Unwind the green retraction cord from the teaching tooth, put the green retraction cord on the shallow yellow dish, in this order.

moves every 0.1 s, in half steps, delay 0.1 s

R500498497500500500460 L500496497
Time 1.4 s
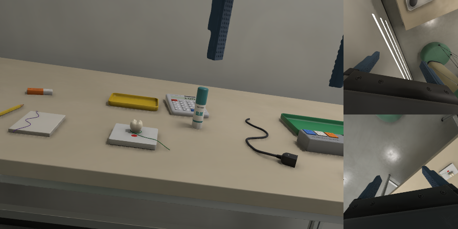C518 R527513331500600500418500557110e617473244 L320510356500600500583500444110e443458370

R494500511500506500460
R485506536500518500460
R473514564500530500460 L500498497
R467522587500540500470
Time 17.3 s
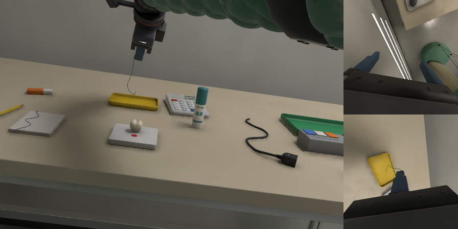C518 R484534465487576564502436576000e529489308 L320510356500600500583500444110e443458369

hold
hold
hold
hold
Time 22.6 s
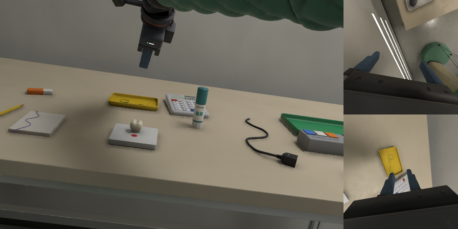C518 R489533453487575564501435576033e550487302 L320510356500600500583500444110e443458369

hold
hold
hold
hold
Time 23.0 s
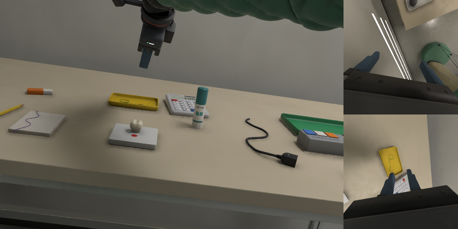C518 R489533453487575564501435576033e550487302 L320510356500600500583500444110e443458369

done
